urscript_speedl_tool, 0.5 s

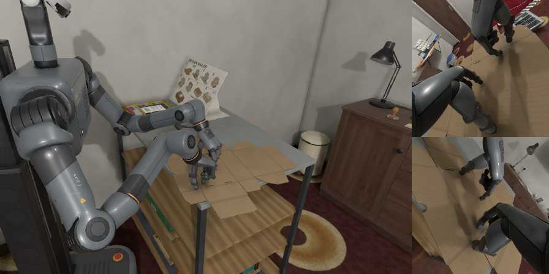R 11 606 804, 2 99 -13, 70 7 71, 15, tips 17 24 123, 25 66 124, 6 44 75, -13 40 67. L 39 604 957, 3 99 13, -72 -7 69, 65, tips 17 13 122, 28 -94 126, 6 -44 75, -13 -40 67. Base. Camera 1447, 2 46 89, 100 -5 0

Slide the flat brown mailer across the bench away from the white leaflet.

speedl(in_tool([-0.001, -0.012, 0.001, 0.01, 0.01, 0.01]), a=5) # right
rq_move(209) # right
set_thumb([0.000, 0.000, 0.000]) # right
set_index([0.001, 0.005, 0.001]) # right
set_middle([0.000, 0.000, 0.000]) # right
set_ring([0.000, 0.000, 0.000]) # right
speedl(in_tool([0.010, -0.005, 0.000, -0.01, -0.01, 0.02]), a=5) # left
rq_move(82) # left
set_thumb([0.000, 0.000, 0.000]) # left
set_index([0.000, 0.000, 0.000]) # left
set_middle([0.000, 0.000, 0.000]) # left
set_ring([0.000, 0.000, 0.000]) # left
set_base([0.000, 0.000, 0.000])
